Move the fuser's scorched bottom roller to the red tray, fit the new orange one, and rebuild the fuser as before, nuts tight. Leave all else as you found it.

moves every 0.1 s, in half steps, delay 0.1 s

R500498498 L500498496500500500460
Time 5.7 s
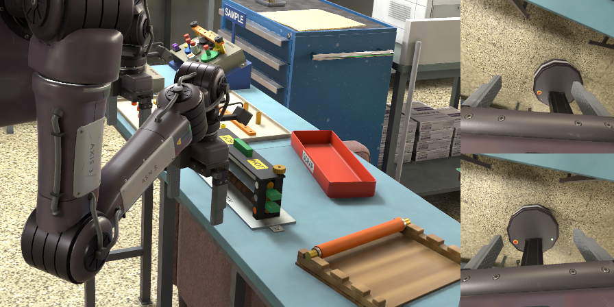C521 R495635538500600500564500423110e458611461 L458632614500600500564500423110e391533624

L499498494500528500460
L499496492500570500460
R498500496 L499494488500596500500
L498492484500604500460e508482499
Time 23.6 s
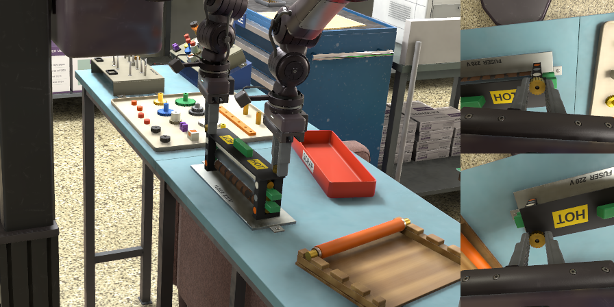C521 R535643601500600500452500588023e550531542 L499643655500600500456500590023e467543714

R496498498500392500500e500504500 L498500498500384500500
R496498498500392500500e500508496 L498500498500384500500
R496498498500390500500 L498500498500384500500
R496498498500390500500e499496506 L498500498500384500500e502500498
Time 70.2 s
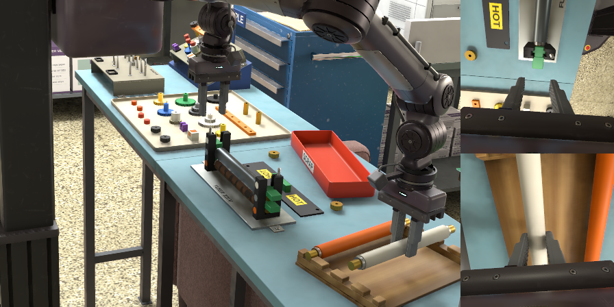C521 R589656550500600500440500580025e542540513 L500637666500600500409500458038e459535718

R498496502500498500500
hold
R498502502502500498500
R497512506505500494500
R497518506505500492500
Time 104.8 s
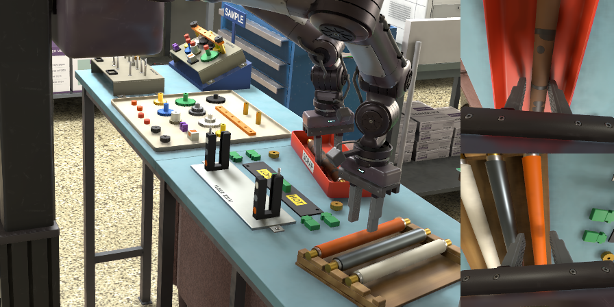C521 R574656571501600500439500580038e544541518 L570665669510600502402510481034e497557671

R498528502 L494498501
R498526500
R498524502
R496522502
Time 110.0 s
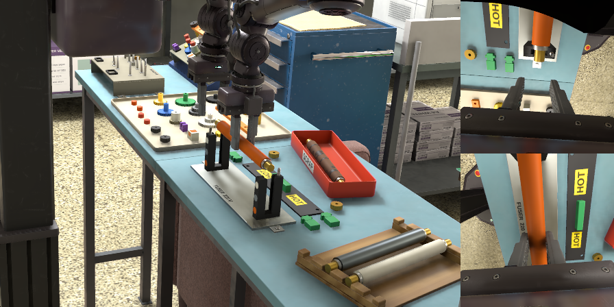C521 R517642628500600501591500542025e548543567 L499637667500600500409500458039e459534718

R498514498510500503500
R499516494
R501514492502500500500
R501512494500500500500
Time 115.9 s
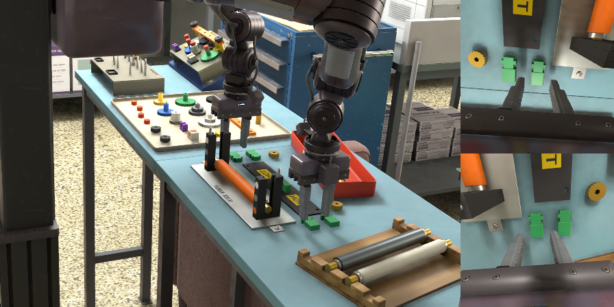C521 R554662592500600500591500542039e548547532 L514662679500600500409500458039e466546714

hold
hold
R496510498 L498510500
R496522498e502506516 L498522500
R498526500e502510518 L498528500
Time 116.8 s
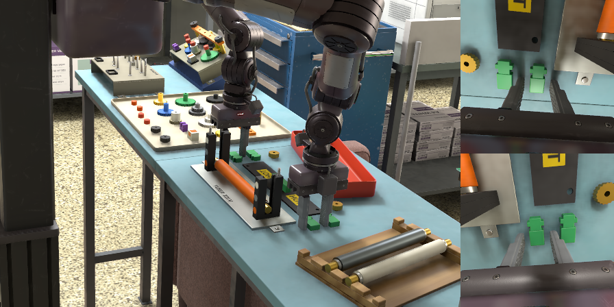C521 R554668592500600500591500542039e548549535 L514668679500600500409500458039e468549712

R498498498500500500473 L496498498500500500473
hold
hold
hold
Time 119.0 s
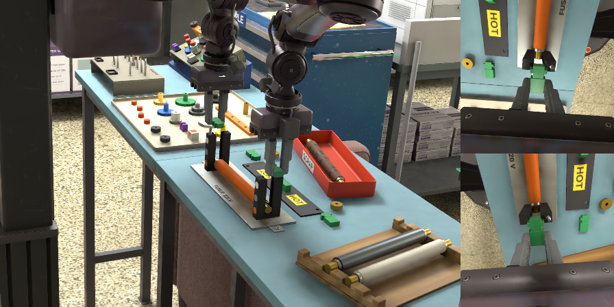C521 R533642593500600500591500541021e548538530 L501642662500600500409500458021e464538716

hold
hold
hold
hold
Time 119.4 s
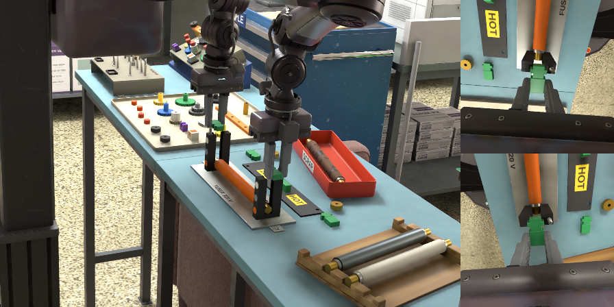C521 R533642593500600500591500541021e548538530 L501642662500600500409500458021e464538716

R500504498 L498506500
R500508496 L498510502
R500508496 L498508502
R498506500500500498500 L498504500
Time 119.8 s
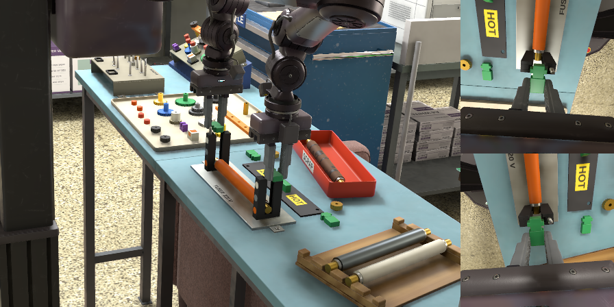C521 R533643593500600500591500541021e548539529 L501644662500600500409500458021e464539716

hold
L498502498
R498500502
R498502502 L498500498
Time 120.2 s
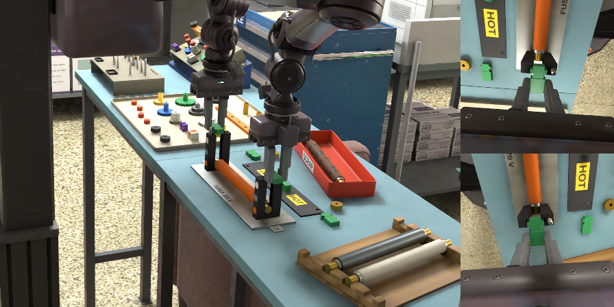C521 R533644593500600500591500541021e549540530 L501645662500600500409500458021e465539715

L498500496
R496500500
R498502500 L498502498
R498502498 L498504500
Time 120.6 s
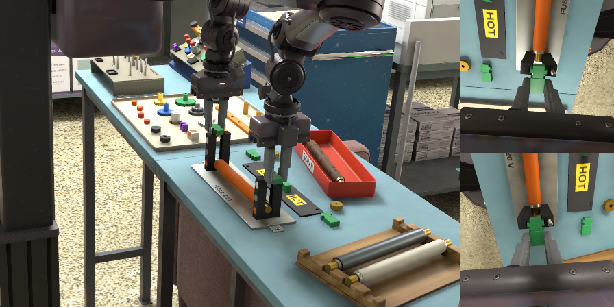C521 R533644593500600500591500541021e549540530 L501645662500600500409500458021e465539715

R498502498
hold
hold
hold
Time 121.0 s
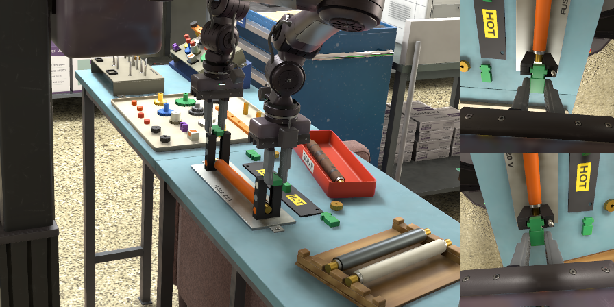C521 R533645593500600500591500541021e549540530 L501645662500600500409500458021e465540715

R498512500 L498512500
R498526500 L498526500
R498536500 L498536500
R498540500 L498540498
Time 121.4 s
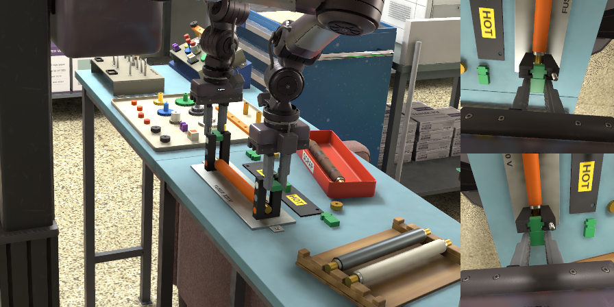C521 R533650593500600500591500541021e549543532 L501651662500600500409500458021e466543715

R498538498 L498538498
R498536498 L498536500e509516493
R498528498 L498528500e511510491
R498518500500500500517 L498518498500500498517
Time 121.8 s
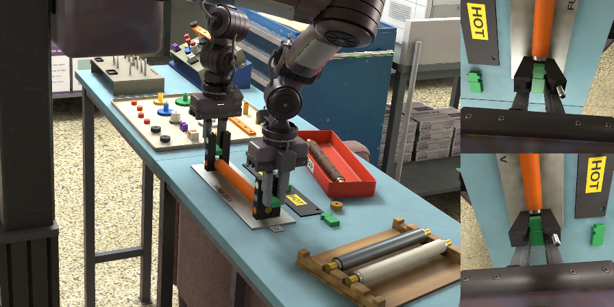C521 R533658593500600500591500541021e548547533 L501659662500600500409500458021e468546713

R498508500 L498508498
L498502500500500500500
hold
hold
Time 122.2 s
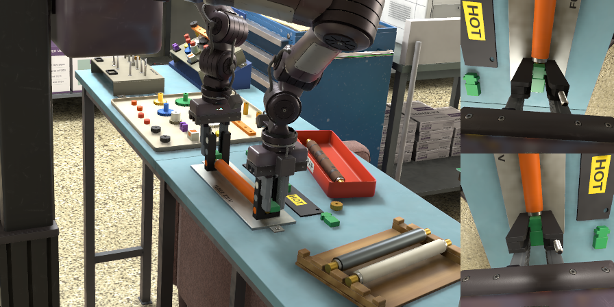C521 R533659593500600500591500541035e548548534 L501660662500600500409500458038e468547713

hold
hold
hold
R498480498 L498482500
R498458498e503474492 L498464500
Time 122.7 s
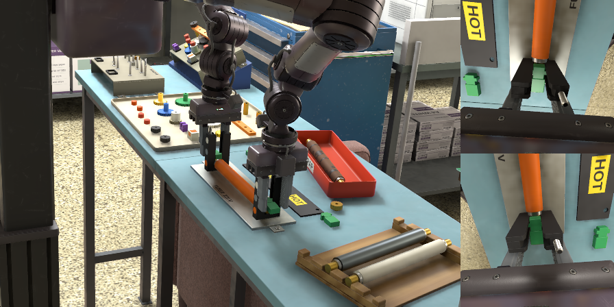C521 R533658593500600500591500541038e548547533 L501659662500600500409500458038e467546713

R498432500e503460488 L498442498
R498414498500498500500e502450482 L496424500
R513414489500486500500e497450472 L496418504
R529430477500470500503 L493426509
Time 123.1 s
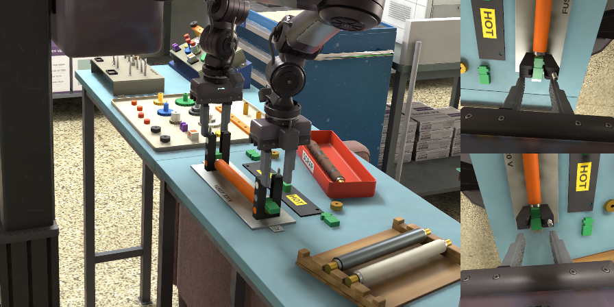C521 R534641592500600500589500546038e548537528 L501643663501600500409500458038e464538716

R552458463500444500500 L490452517
R572484449498420500500 L488478521
R582496442498408500500 L493494513
R585500440500404500500e482480462
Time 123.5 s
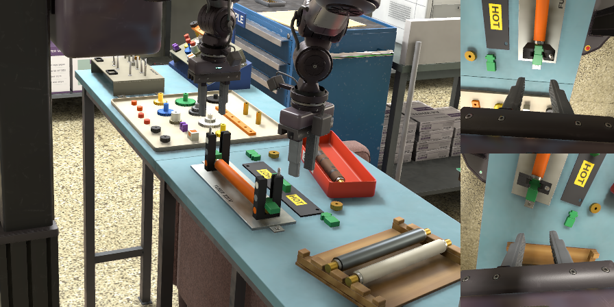C521 R549636582500600500553500585041e544532517 L499637666500600500409500458038e459535718

R587500439500404500500e485480472
R587498439500404498500e488484481
R581498440500404498500e493484491
R576502446500406498500e498498498
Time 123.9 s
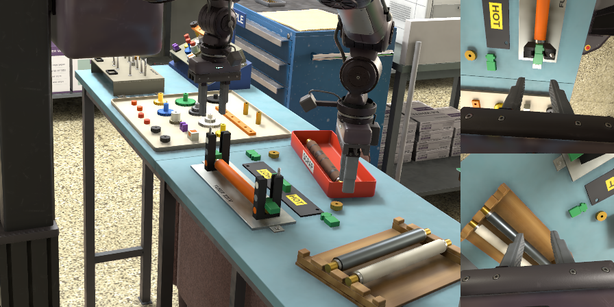C521 R568636569500600500483500599041e541527511 L500637666500600500409500458038e459535718

R565516454500418498500e500522496
R550534463498436500500e506534503
R533560475498464500500
R517576490500486498500e513546526
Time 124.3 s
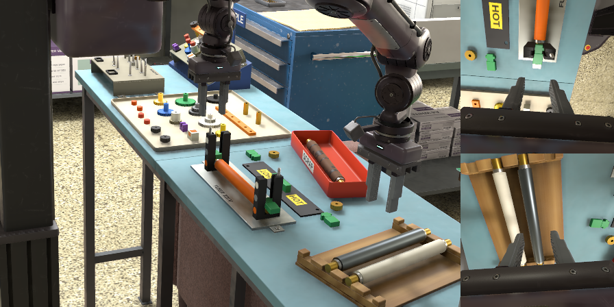C521 R580641561500600500441500581041e541531511 L499637666500600500409500458038e459535718

R504566496e510542519
R498544500
R496520502
hold
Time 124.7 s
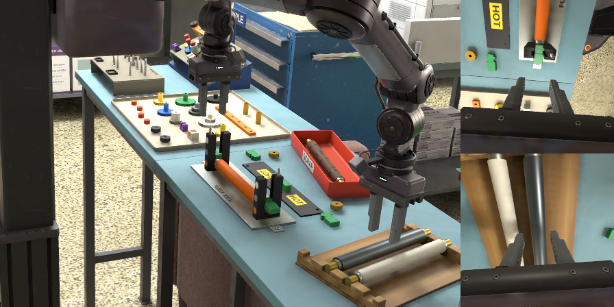C521 R582655560500600500439500579041e543540515 L500637666500600500409500458038e459535718

hold
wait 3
L498500502
hold
L496500502
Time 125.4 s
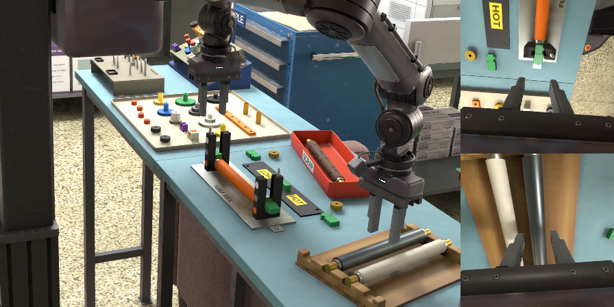C521 R582655560500600500439500579041e543539515 L500637666500600500409500458038e459535718

hold
hold
hold
R496510500
R496522500500502500500
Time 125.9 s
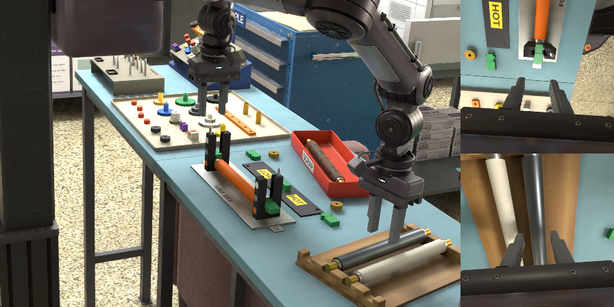C521 R582655561500600500439500579041e543540515 L499637666500600500409500458038e459535719

R498528500
R498526502500500500500
R498526500
R496522500
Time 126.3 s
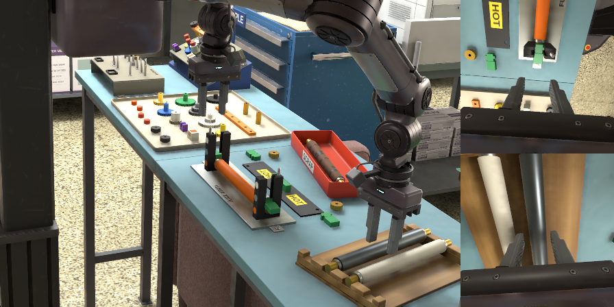C521 R581661561500600500440500580041e544543517 L500637666500600500409500458038e459535719

R496512500
hold
hold
R498498500500500500477
hold
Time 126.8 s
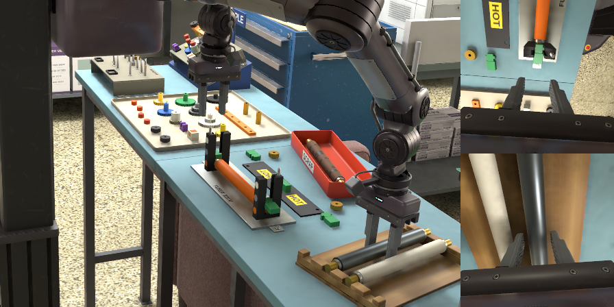C521 R581664560500600500439500580041e544544518 L499637666500600500409500458038e459535719

hold
hold
hold
hold
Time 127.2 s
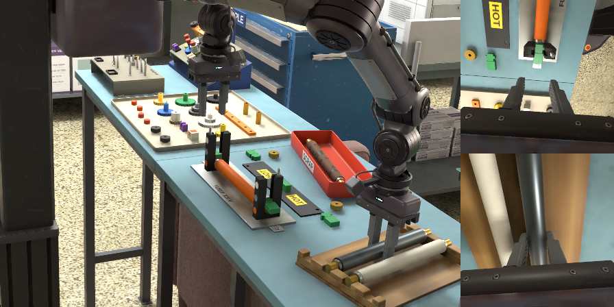C521 R581664560500600500439500580027e544544518 L499637666500600500409500458038e459535719

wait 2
R496478500
R496456500
R498428502
R493408505
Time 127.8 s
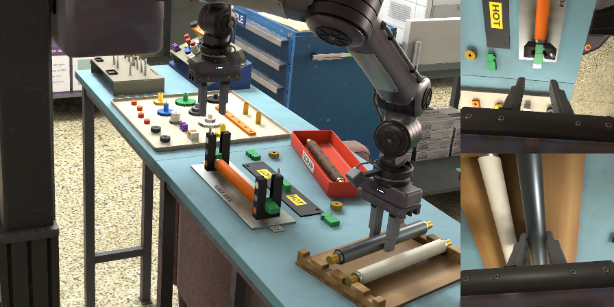C521 R581655560500600500439500580027e543540514 L500637666500600500409500458038e459535719

R480402518
R466408533500504500500
R455430548498530500500e502478504
R444454559500556502500e510488521 L498498502
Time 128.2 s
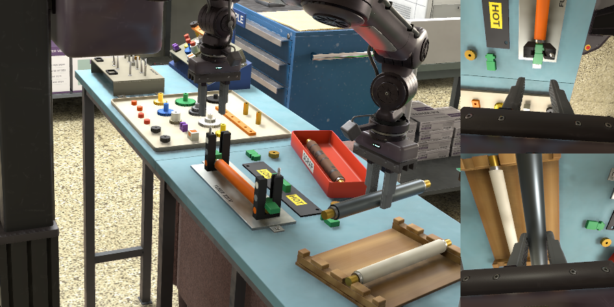C521 R575636567501600500448500585027e541533510 L499637666500600500409500458038e459535719

R435478568500566502500
R428490575500566500500
R424498577500562500500
R424498579500560500500
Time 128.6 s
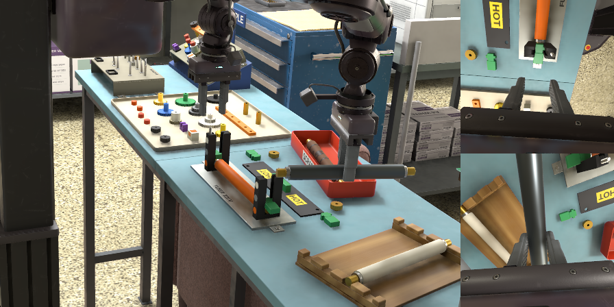C521 R560634583500600500494500600027e544535517 L500637667500600500409500458038e459535719

R424498579500560500500
R426498579500560500500e525512573
R426498577502560500500e520512576
R424498577502560502500e517504586
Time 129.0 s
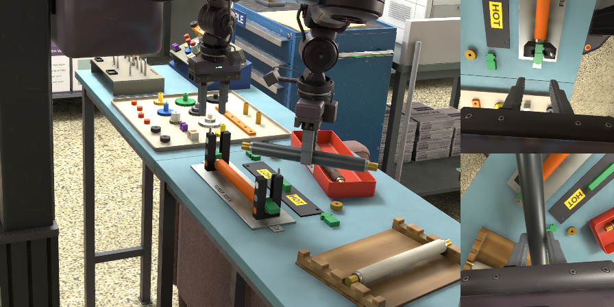C521 R544634600500600500539500592027e549538532 L499637667500600500409500458038e459535719

R424498577500560502500e515498592
R426496577500560500500e508494597
R426496577500558500500e500500600
R428500573502558500500e492500600
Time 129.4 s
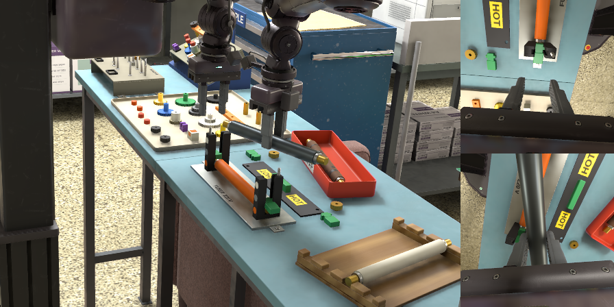C521 R528633617500600500575500566027e550537553 L499637667500600500409500458038e459534719

R438514560502550500500e487504589
R453526545500538500500e487516565
R475534524500522500500e490522539
R491534505
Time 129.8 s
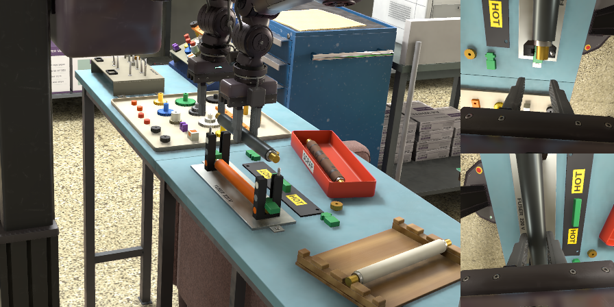C521 R517639628500600499591500542027e548540568 L499637667500600500409500458038e459535719

R498520496
hold
hold
hold
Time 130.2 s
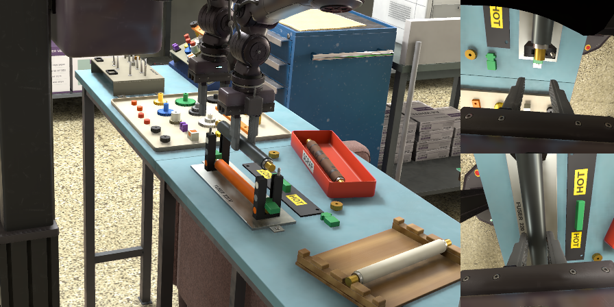C521 R517642628500600500591500542027e547541569 L499637667500600500409500458038e459535719

hold
hold
hold
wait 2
R498504498508500503500
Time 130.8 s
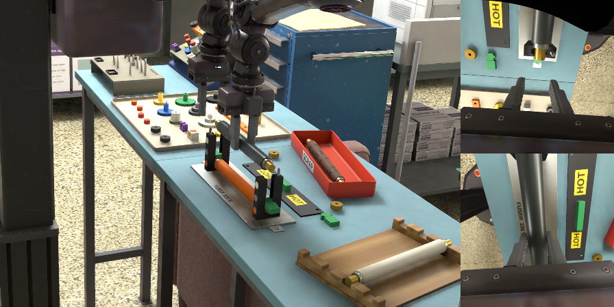C521 R517642628500600500591500542027e547541569 L499637667500600500409500458038e459535719

R496510502512500505500
R496514500510500505500
R498516498506500503500
R500514496
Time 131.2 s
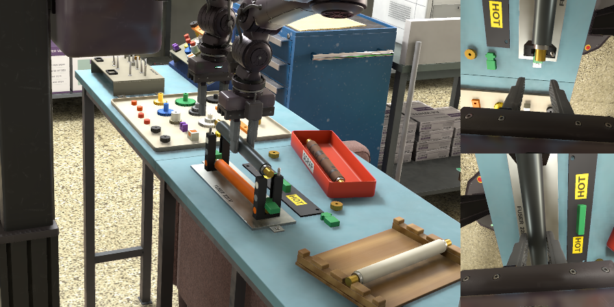C521 R517644628497600506591500542027e548544564 L499637667500600500409500458038e459535719

R501512492
R501512494498500498500
R501514494494500495500
R500520496494500497500
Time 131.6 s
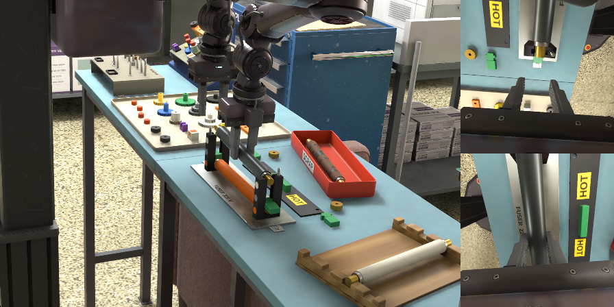C521 R517648628498600505591500542027e548546565 L499637667500600500409500458038e459535719

R498528498
R498532500
R498528502
R496520500
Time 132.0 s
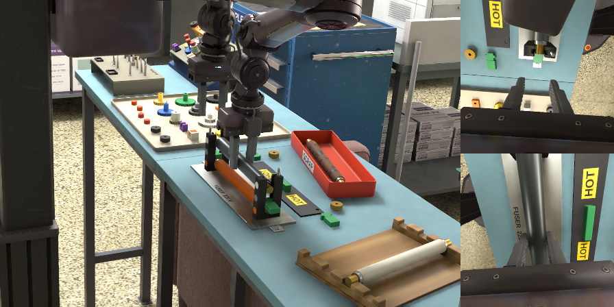C521 R517654628498600503591500542027e547550568 L499637667500600500409500458038e459535719

R498512498
R500506496498500498500
R501502492
R501502492496500498500
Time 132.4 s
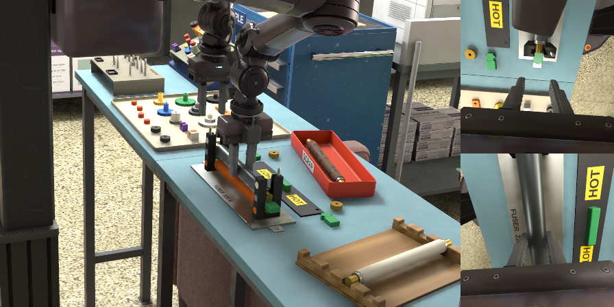C521 R517657628499600502591500542027e546551569 L499637667500600500409500458038e459535719

R500504496496500498514
hold
R498500496
R498498496500500500500
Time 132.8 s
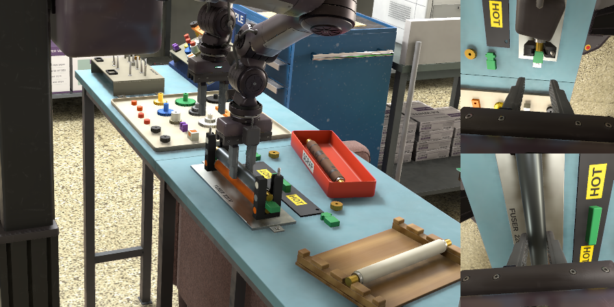C521 R517658628500600500591500542034e546552570 L499637667500600500409500458038e459535719

hold
hold
hold
hold
R498482498 L512494505
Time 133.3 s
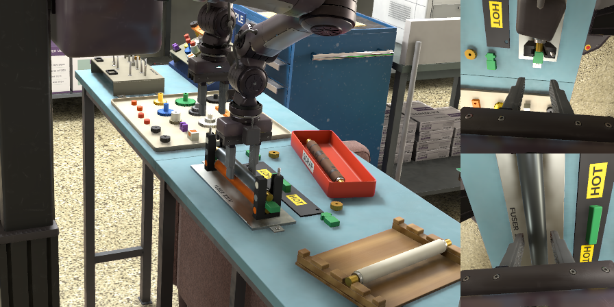C521 R517658628500600500591500542041e545551570 L499637667500600500409500458038e459535719

R498462498e506474499 L528490517
R500438498 L549492531
R503420494e503478494 L566498543e521492490
R520418484e513452469 L575508548e530496485
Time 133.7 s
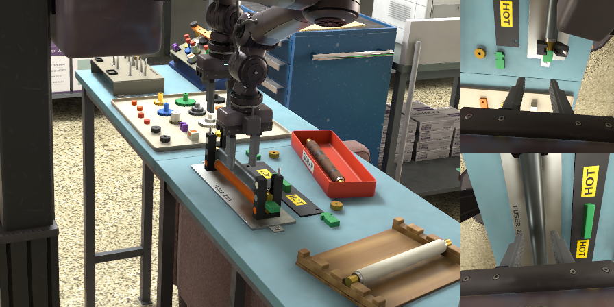C521 R517648628500600500591500542041e547545568 L508636673500600500409500458038e461533718

R540430468500500502497e515442455 L576522546e534510481
R561458454e514460439 L561550536e541524476
R576486444e511478431 L544574525
R581498440 L523584512
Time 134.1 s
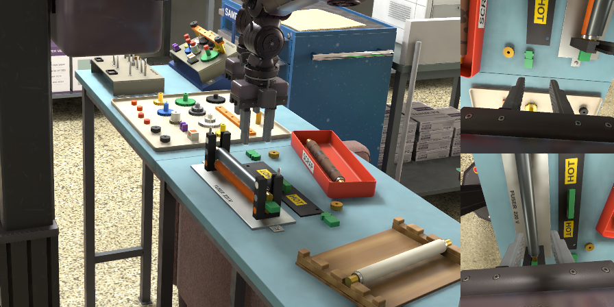C521 R528636621500600500591500542041e550536555 L522644682500600500409499458038e468538713

R580500442 L506582505
R580500442 L498564500
R580502442 L496542498
R578512444 L496520500
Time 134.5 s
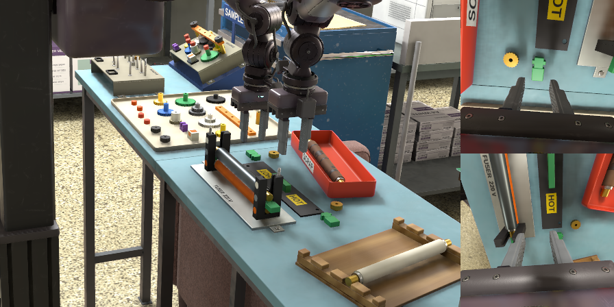C521 R546636608499600500591501542038e550534540 L525660684500600500409500458038e472546710

R576526448
R563550456e499516490
R544572466e500526504
R524584482
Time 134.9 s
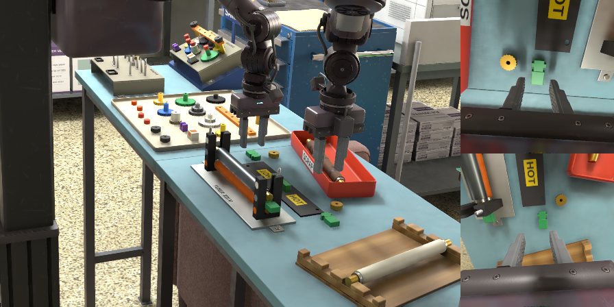C521 R562644598499600500591501542038e550538536 L525662684500600500409500458038e472546710

R507582495
R498562500
R498540500
R498518498
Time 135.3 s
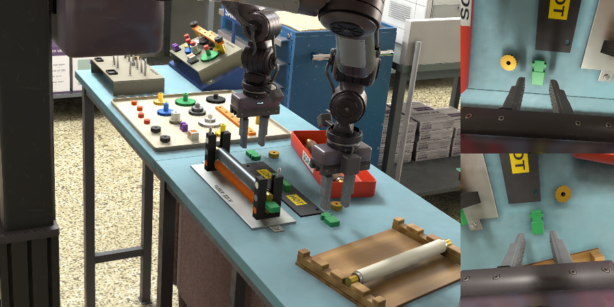C521 R564660596499600500591501542038e550546539 L525662684500600500409500458038e472546710

hold
L498498498
hold
hold
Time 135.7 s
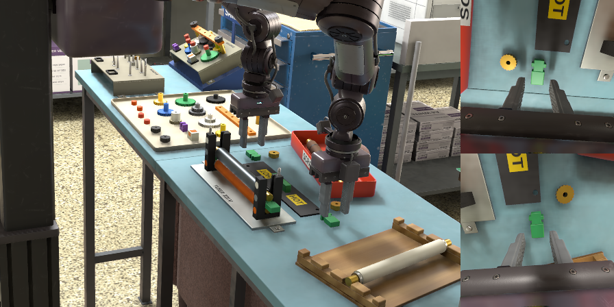C521 R564662596500600500591501542038e549546539 L525662684500600500409500458038e472546710

hold
R498498502
R496498502
hold
hold
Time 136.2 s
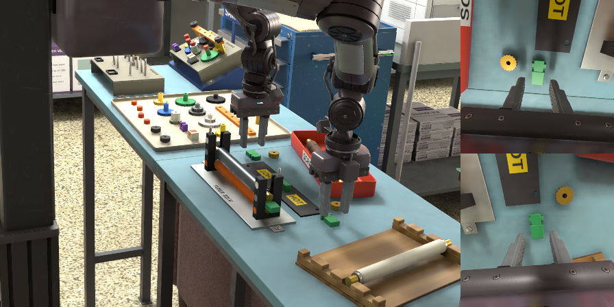C521 R564662597500600500591500542038e550546540 L525662684500600500409500458038e472546710

hold
R498510500 L498510500500502500500
R498522500 L498522500
R498528498 L498528498
R500524498 L498524500
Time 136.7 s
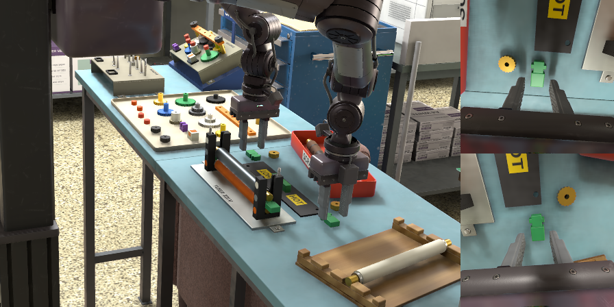C521 R564665597499600500591501542038e549549541 L525665684500600500409500459038e473549709

R498512498500502498500 L496512500
hold
R496498500
R498498500500500500474 L498498498500500500474
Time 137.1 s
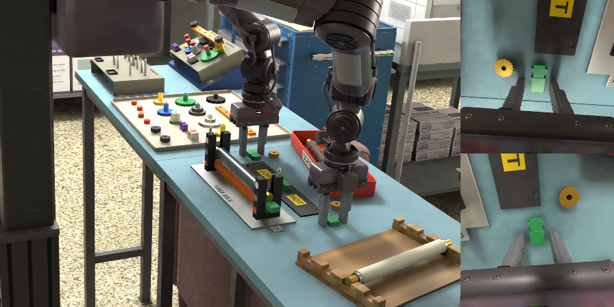C521 R564668597500600500591500541038e549550541 L525668684500600500409500459038e473550709

hold
hold
L498500500
hold
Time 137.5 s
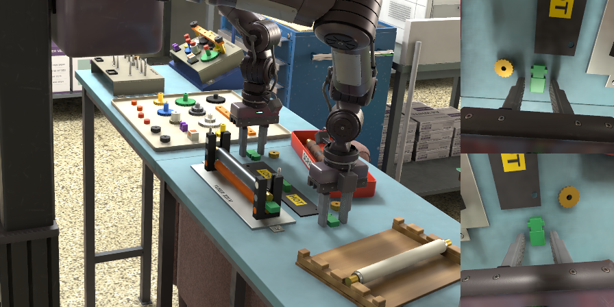C521 R564668597500600500591500541031e549550541 L525668683500600500409500459032e473550709

hold
hold
hold
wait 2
R498484500 L498482500
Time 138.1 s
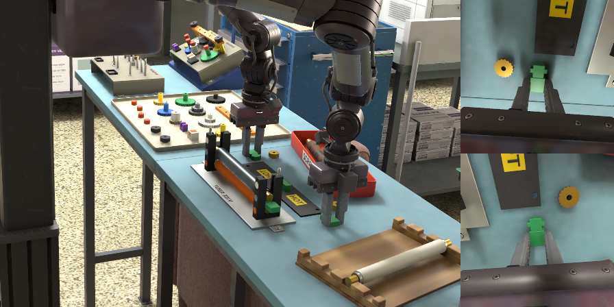C521 R564668597500600500591500541021e549550541 L525668684500600500409500459021e473550709

R498464500e504474498 L498462500
R498440498 L498440500e497464510
R494420497 L494422497
R486410499 L489410491
